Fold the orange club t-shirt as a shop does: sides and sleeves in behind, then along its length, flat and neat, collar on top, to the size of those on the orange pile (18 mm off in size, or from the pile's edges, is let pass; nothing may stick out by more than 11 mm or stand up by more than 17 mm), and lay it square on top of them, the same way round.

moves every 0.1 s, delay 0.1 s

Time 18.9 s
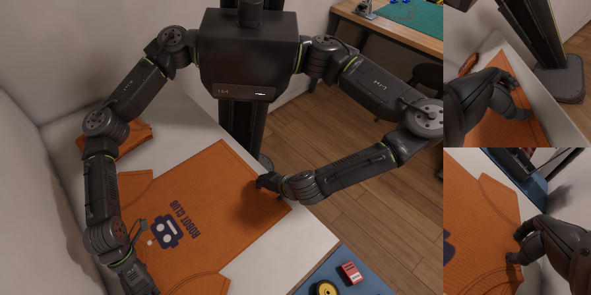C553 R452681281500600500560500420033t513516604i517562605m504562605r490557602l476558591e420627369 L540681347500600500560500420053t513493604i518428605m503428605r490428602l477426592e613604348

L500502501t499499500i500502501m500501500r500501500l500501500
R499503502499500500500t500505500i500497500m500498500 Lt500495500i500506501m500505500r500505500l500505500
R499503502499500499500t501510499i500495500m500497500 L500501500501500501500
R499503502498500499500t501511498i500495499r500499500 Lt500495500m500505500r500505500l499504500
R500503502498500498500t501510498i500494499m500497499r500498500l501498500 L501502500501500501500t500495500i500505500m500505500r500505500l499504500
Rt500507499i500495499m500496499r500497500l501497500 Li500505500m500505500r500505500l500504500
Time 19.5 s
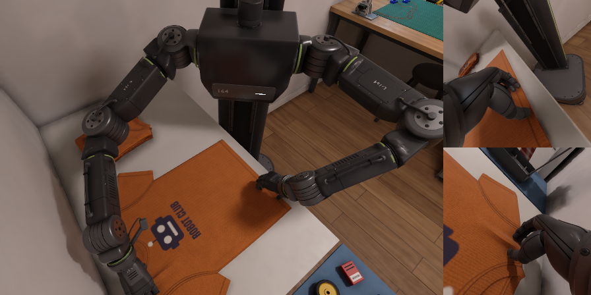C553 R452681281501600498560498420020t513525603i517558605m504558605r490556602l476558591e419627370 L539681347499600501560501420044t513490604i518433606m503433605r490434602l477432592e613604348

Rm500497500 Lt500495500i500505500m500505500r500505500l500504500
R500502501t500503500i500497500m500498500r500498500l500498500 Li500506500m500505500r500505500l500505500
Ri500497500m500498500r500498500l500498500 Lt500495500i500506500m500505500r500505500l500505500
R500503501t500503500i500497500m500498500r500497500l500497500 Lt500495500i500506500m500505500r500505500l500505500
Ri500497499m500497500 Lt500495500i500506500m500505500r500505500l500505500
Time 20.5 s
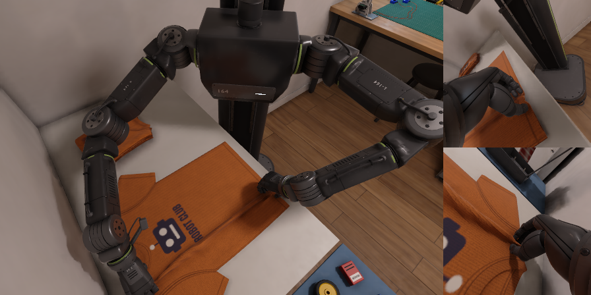C553 R452681281502600497560496420007t513532602i517551604m504552604r490550602l477551591e419628371 L540681347499600501560502420021t512482605i517448606m503448605r490449602l477447592e614604348

Rm500498500l500498500 L500501501t501494500i500505500m500505500r500505500l500506500
Rt500503499r500498500 Lt501493500i500505500m500505500r500506500l500506500
Ri500497499m500498500l500498500 L500502501t501493500i500505500m500505500r500506500l501506500
Rr500498500 Lt500493500i500506500m500505500r500506500l501506500
Lt500492500i500506499m500506500r500506500l501505500
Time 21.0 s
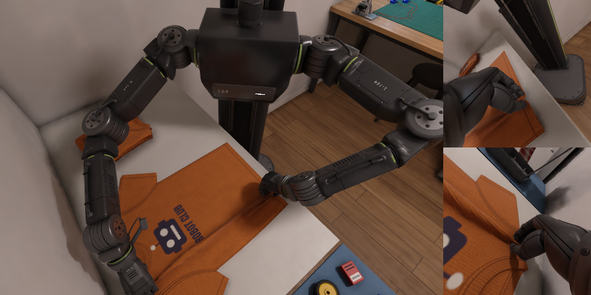C553 R452681281503600497560496420003t513534602i517549604m504550604r490547602l477549591e419628371 L540681347499600501560502420007t512475605i518455606m503455606r489457603l477456592e614604348

Rm500499500 Lt500491499i500506498m500506499
R500503501 L500502500t501494499i500503499m500503499
L500502500t501488497i499506498m500503498r500501499
R500504501t500503500m500499500 Lt502484495i499508497m500504498
Ri500497500l500499500 L500501501t502483495
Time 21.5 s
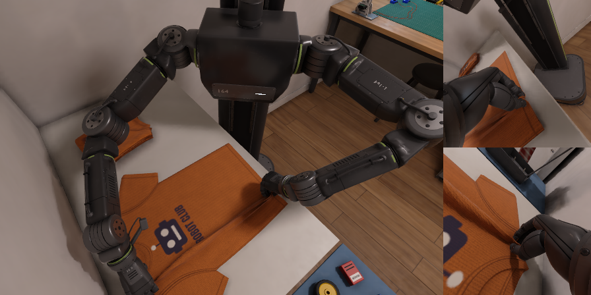C553 R452681281502600497560496420003t513534602i517549604m504549604r490546602l477548591e419628371 L540681347499600501560501420002t512473606i518458605m503458606r489462602l477460592e614604348

R499503501m500499500 Li499508497
Rm500498500r500499500 L500502501
Rt500504499i500496499l500499500
Rm500497500r500498500
Rl500498500
Ri500496499
Rt500505498
hold
Ri499496499
Rt501509497i499493498m500496499 Lt503479493i499510496m501506497
Rt502517493i499489496m500494498 Lt504471488i498515493m501508496
Rt502521490i500487495m500493497r500499500 Lt504468485i498516492m501509495
Rl500499500 Li498516492
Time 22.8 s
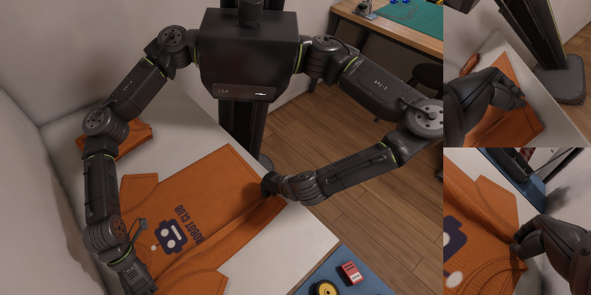C553 R452681281503600497560496420001t513534603i517548605m504547605r490544603l477545591e419628371 L540681347499600501560502420001t512472606i518459605m502458606r489462602l477460592e614604348

Rr500498499 Lt504468485i497516492
Rt502521490
Ri498486494m500493497
Rl500499500
Rt502522490
Rr500498500
Ri497486494
R501502502m501492496 L500500500
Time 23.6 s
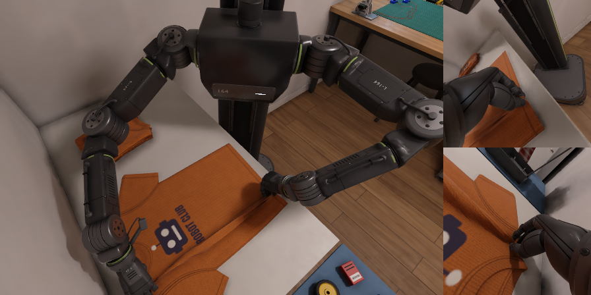C553 R452681281503600497560496420000t514535603i520548605m503547605r489543602l476543591e419628371 L540681347499600501560502420000t512471605i518459605m501459605r489462602l477460592e614604348

R501500502501500501500t502522489 L500498500
R500495501502500502500i499485494m501492497 L500494500
R500490501 L500490500500499499500
R501484500502500502500 L500485500
R501479500i499484494l500499500 L500481501m503508496
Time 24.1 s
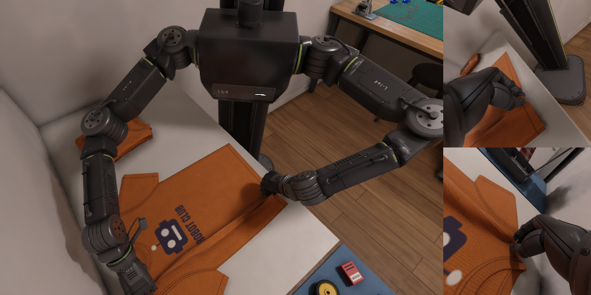C553 R452680281501600499560498420000t514535603i518549606m503546605r489542602l476543591e419627370 L540679347499600501561502420000t511470605i518459605m502459605r489462602l477460592e614604348

R501477500501500502500r500499500 L501479500
R502476499m501492496 L502478499
R502477499t502523488i499484493r500498500 L503478498e504487503
R502477499 L503477498
R502477499 L503477499
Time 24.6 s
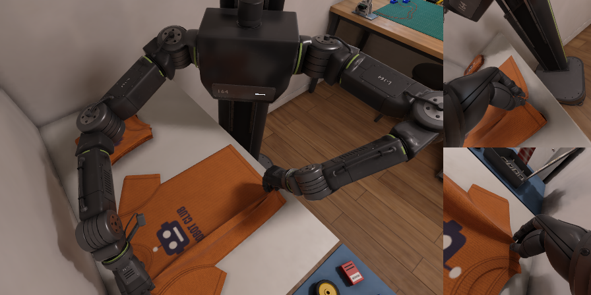C553 R452671280499600500560501420000t513534603i517548606m503546605r489541603l476542591e418623369 L540670346500600501561501421000t512470605i519459605m507457606r489462602l477460592e616600349

R502478498 L503478498
R502478498 L503479498
R502480498 L502481498
R502483499 L502484499
R502487500 L501487500
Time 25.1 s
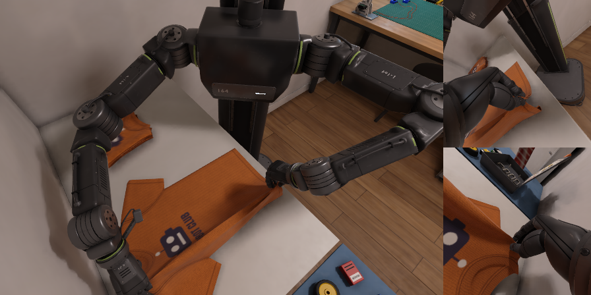C553 R453662279499600500560501420000t513534603i516548606m503546605r489541603l476542591e418618368 L541661345500600501561501421000t512470605i519459605m507457606r489462602l477460592e618595351

R501491500 L501491500
hold
hold
hold
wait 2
R500496501 L501497501e498495499
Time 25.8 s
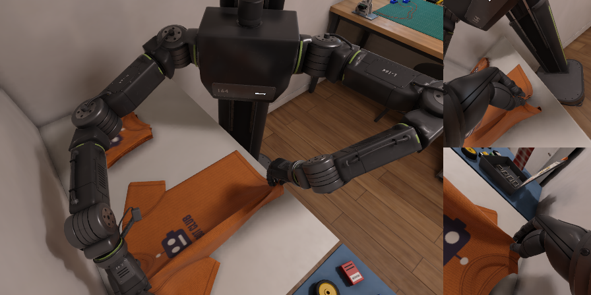C553 R453660279499600500560501420000t513534603i516548606m503546605r489541603l476542591e418618368 L541659345500600501561501421000t512470605i519459605m507457606r489462602l477460592e618594351

R500491501e501491498 L501492501e499490499
R500484501e501484498 L500484502e499484499
R500476502e501477499 L500477502e499478499
R500470502e501472499 L500470502e499473500
R500465501e501470498 L500466501e500470500
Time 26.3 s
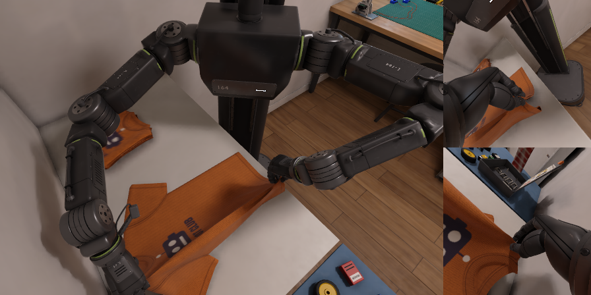C553 R453655279499600500560501420000t513534603i516548606m503546605r489541603l476542591e418614367 L541654345500600501561501421000t512470605i519459605m507457606r489462602l477460592e618590352

R500470501e502473498 L500470501e500474500
R500471501e502474498 L500471501e500474500
R500474501e502475499 L501474501e499475499
R500472501e502474499 L501473501e499474499
R500473501e502473499 L500474501e499474499
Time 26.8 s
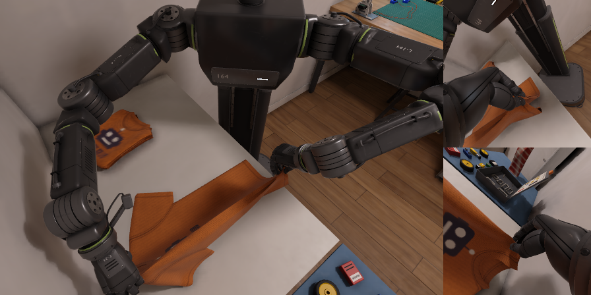C553 R453643279499600500560501420000t513534603i516548606m503546605r489541603l476542591e418602367 L541642345500600501561501421000t512470605i519459605m507457606r489462602l477460592e618579352

R500472502e502473499 L500472501e499474499
R500472501e502472499 L500472501e499472499
R500471501e502472499 L500471501e499472499
R500471501e502472498 L500471501e499472499
R500473501e502474499 L500473501e499474499
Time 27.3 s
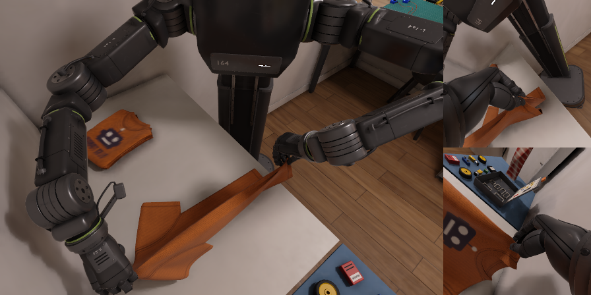C553 R453632279499600500560501420000t513534603i516548606m503546605r489541603l476542591e418591367 L541631345500600501561501421000t512470605i519459605m507457606r489462602l477460592e618568352

R500474502e502475499 L500474502e499474499
R500472502e502473499 L501473502e499473499
R500470502e502471499 L501471502e499471499
R500469501e502470498 L500470501e499471499
R500472501e502473498 L500473501499500500500e499473499
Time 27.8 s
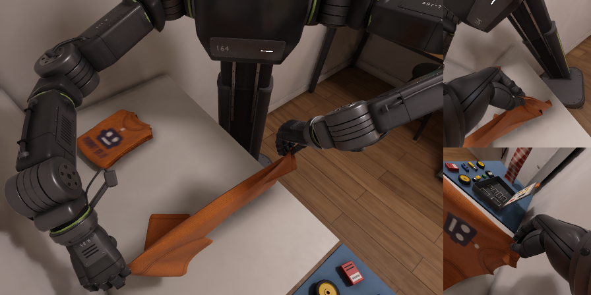C553 R453621279499600500560501420000t513534603i516548606m503546605r489541603l476542591e418580368 L542620345500600501561501421000t512470605i519459605m507457606r489462602l477460592e619557352

R500478501e503477498 L500478501e498477498
R500485501e503483499 L500485501e498482498
Re503490499
hold
hold
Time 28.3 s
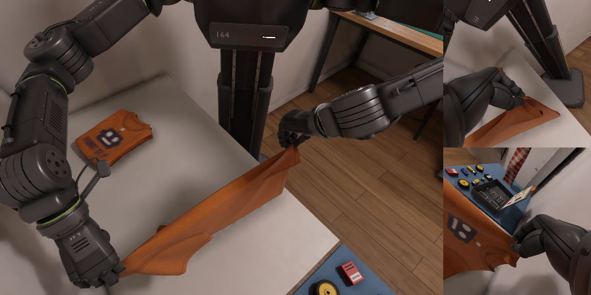C553 R453614279499600500560501420000t513534603i516548606m503546605r489541603l476542591e418572368 L541613345500600501561501421000t512470605i519459605m507457606r489462602l477460592e618548352

hold
hold
hold
hold
hold
